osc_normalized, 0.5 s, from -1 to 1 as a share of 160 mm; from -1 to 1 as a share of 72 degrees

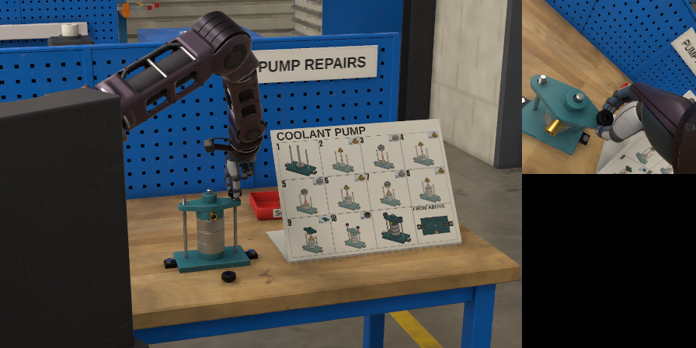R 192 -645 159, 0 0 -100, 82 -57 0, 27, tips 13 19 104, 20 59 105, 6 59 105, -8 34 54, -18 32 50. Base. Camera -1015 494 712, 67 -68 -30, -71 -70 0

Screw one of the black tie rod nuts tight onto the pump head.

[-0.002, 0.000, -0.005, -0.002, -0.005, 0.187, 0.82, 0.010, 0.119, -0.042, -0.010, -0.053, -0.019, -0.007, -0.045, -0.022, 0.000, 0.002, -0.010, -0.001, 0.000, -0.014, 0.000, 0.000, 0.000]
